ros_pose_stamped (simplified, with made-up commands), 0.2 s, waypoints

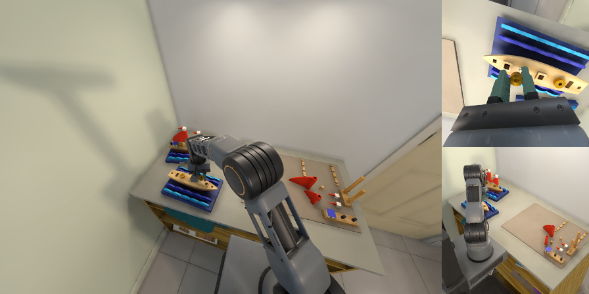R 366 387 952, -19 -9 -98, -41 91 0, 24. Base. Camera 18 189 1555, 67 19 -71, 27 -96 0
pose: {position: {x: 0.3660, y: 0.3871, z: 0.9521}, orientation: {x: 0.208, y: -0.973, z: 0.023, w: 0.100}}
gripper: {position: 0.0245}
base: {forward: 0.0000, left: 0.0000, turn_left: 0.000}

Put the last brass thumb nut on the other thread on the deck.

pose: {position: {x: 0.3657, y: 0.3977, z: 0.9310}, orientation: {x: 0.220, y: -0.970, z: 0.024, w: 0.100}}
gripper: {position: 0.0000}
base: {forward: 0.0001, left: 0.0000, turn_left: 0.000}
